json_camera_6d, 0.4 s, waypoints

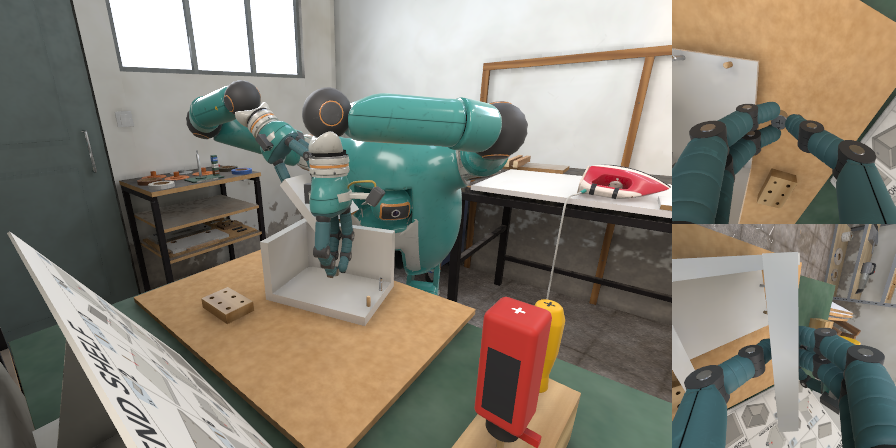R -47 -76 694, 62 77 -14, 60 -58 -55, 12, tips 0 -14 145, 12 15 146, -12 15 146. L -5 67 575, 3 96 28, -37 27 -89, 3, tips 0 10 145, 12 -12 147, -12 -10 147. Base. Camera 391, -3 -95 -32
{"right": {"position": [-0.047, -0.076, 0.694], "rotation": [0.510, -0.259, 0.820, 0.596, -0.581, -0.554], "gripper": 0.012, "thumb": [0.000, -0.014, 0.145], "index": [0.012, 0.015, 0.146], "middle": [-0.012, 0.015, 0.146]}, "left": {"position": [-0.005, 0.067, 0.575], "rotation": [0.927, 0.072, -0.367, -0.373, 0.268, -0.888], "gripper": 0.003, "thumb": [0.000, 0.010, 0.145], "index": [0.012, -0.012, 0.147], "middle": [-0.012, -0.010, 0.147]}, "base": [0.000, 0.000, 0.000]}

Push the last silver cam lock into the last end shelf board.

{"right": {"position": [-0.047, -0.077, 0.694], "rotation": [0.510, -0.259, 0.820, 0.596, -0.582, -0.554], "gripper": 0.000, "thumb": [0.000, 0.009, 0.134], "index": [0.012, -0.006, 0.137], "middle": [-0.012, -0.007, 0.135]}, "left": {"position": [0.028, 0.076, 0.578], "rotation": [0.703, 0.101, -0.704, -0.711, 0.118, -0.694], "gripper": 0.000, "thumb": [0.000, 0.006, 0.144], "index": [0.012, -0.007, 0.145], "middle": [-0.012, -0.007, 0.146]}, "base": [0.000, 0.000, 0.000]}
